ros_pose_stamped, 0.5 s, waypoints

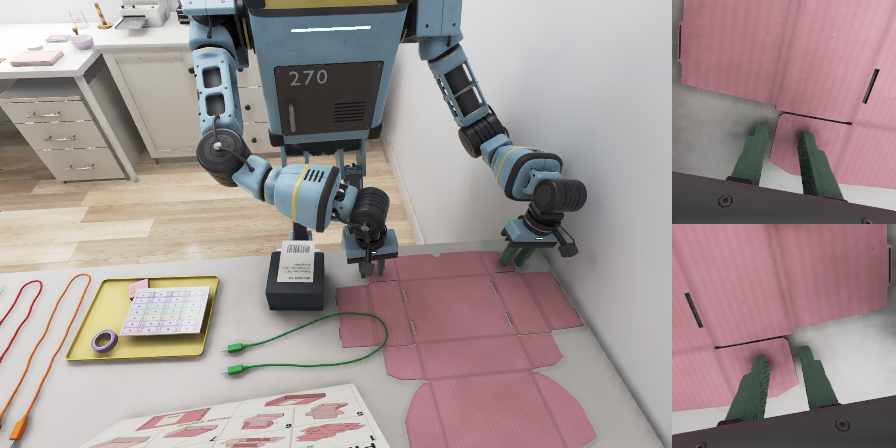R 475 47 15, 1 10 -99, -5 -99 -10, 30. L 495 397 15, 5 -11 -99, -6 -99 10, 29. Base. Camera 922 -114 693, -66 11 -74, 15 99 1
right_pose: {position: {x: 0.4751, y: 0.0474, z: 0.0145}, orientation: {x: -0.998, y: 0.027, z: -0.003, w: 0.051}}
right_gripper: {position: 0.0299}
left_pose: {position: {x: 0.4948, y: 0.3972, z: 0.0149}, orientation: {x: 0.998, y: -0.029, z: 0.025, w: 0.052}}
left_gripper: {position: 0.0294}
base: {forward: 0.0000, left: 0.0000, turn_left: 0.000}

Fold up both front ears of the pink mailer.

right_pose: {position: {x: 0.4866, y: 0.0473, z: 0.0133}, orientation: {x: -0.998, y: 0.028, z: -0.003, w: 0.052}}
right_gripper: {position: 0.0300}
left_pose: {position: {x: 0.5034, y: 0.3780, z: 0.0139}, orientation: {x: 0.998, y: -0.029, z: 0.025, w: 0.053}}
left_gripper: {position: 0.0297}
